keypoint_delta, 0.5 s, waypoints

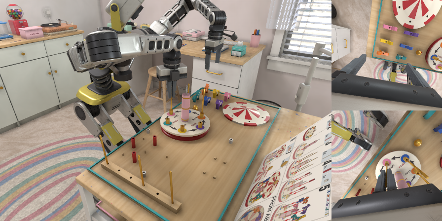R 24 395 824, 0 100 0, 95 0 31, 5. L 231 342 1063, 0 100 0, -56 0 -83, 110. Base. Camera 527, 0 50 87, 100 0 0

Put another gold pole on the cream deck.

R500503500485501495514501505 L500500500 B500500500
